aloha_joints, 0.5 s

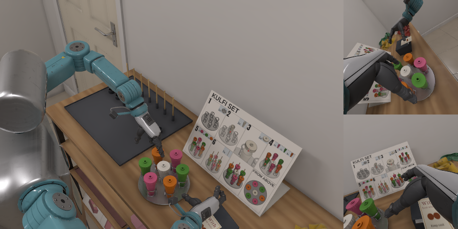R joints 47 77 -66 118 -2 -14 143, 505 -239 154, 33 81 -48, 94 -34 7, 96, tips 15 -12 123, 21 105 124, 4 106 125. L joints 101 32 -98 110 88 -47 18, 433 5 180, -9 -5 -100, -45 89 0, 72, tips 15 12 123, 16 -106 123, 6 -44 75. Torso joints 339. Base. Camera 99 -749 1083, 37 65 -67, 87 -49 1
[1.769, 0.563, -1.705, 1.912, 1.532, -0.817, 0.306, 0.75, 0.015, 0.012, 0.123, 0.016, -0.106, 0.123, 0.006, -0.044, 0.075, 0.820, 1.339, -1.155, 2.067, -0.036, -0.243, 2.504, 1.00, 0.015, -0.012, 0.123, 0.021, 0.105, 0.124, 0.004, 0.106, 0.125, 0.339, 0.000, 0.000, 0.000]

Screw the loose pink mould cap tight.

[1.555, 0.499, -1.539, 1.364, 1.960, -0.914, -0.119, 0.40, 0.015, -0.011, 0.124, 0.015, -0.081, 0.126, 0.006, -0.043, 0.075, 1.237, 1.110, -1.421, 1.911, 0.246, -0.397, 2.027, 0.75, 0.015, 0.003, 0.125, 0.021, 0.090, 0.126, 0.004, 0.085, 0.125, 0.339, 0.000, 0.000, -0.001]
